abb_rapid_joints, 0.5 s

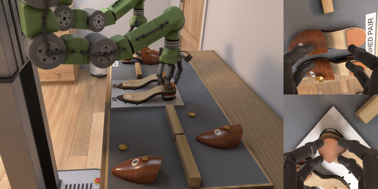R joints -29 -3 69 43 128 138 -70, 485 24 98, 0 1 -100, -70 -72 0, 25, tips 19 -20 145, 18 22 146, -18 20 146, -18 -23 146. L joints 41 -18 82 48 59 -146 5, 392 472 125, 0 0 -100, -97 23 0, 61, tips 19 38 146, 18 -38 146, -18 -39 147, -18 38 147. Torso joints 709. Base. Camera 285 -928 565, 8 87 -48, 100 -9 1
T_ROB_R: MoveAbsJ [-28.5,-3.4,68.6,43.0,127.8,138.1,-69.8], vmax, fine, tool0;
T_ROB_R: g_MoveTo 25.1;
T_ROB_R: Set_thumb [19.0,-19.5,144.9];
T_ROB_R: Set_index [18.4,21.6,145.8];
T_ROB_R: Set_middle [-18.4,20.4,145.6];
T_ROB_R: Set_ring [-18.4,-22.8,146.2];
T_ROB_L: MoveAbsJ [41.3,-17.7,82.4,47.6,58.9,-146.4,4.5], vmax, fine, tool0;
T_ROB_L: g_MoveTo 60.9;
T_ROB_L: Set_thumb [18.8,38.4,146.3];
T_ROB_L: Set_index [18.4,-38.4,146.5];
T_ROB_L: Set_middle [-18.4,-38.5,146.6];
T_ROB_L: Set_ring [-18.4,38.2,146.7];
Set_torso [708.9];
Set_base [0.0,0.0,0.0];

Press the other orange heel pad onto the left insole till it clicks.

T_ROB_R: MoveAbsJ [-28.1,-3.5,66.8,44.1,129.4,136.5,-68.5], vmax, fine, tool0;
T_ROB_R: g_MoveTo 9.6;
T_ROB_R: Set_thumb [18.8,-15.8,143.5];
T_ROB_R: Set_index [18.4,11.2,142.1];
T_ROB_R: Set_middle [-18.4,10.7,142.1];
T_ROB_R: Set_ring [-18.4,-11.5,142.6];
T_ROB_L: g_MoveTo 60.7;
T_ROB_L: Set_thumb [18.8,38.2,146.3];
T_ROB_L: Set_index [18.4,-38.8,146.5];
T_ROB_L: Set_middle [-18.4,-38.2,146.6];
T_ROB_L: Set_ring [-18.4,37.9,146.7];
Set_base [0.0,-0.2,0.0];
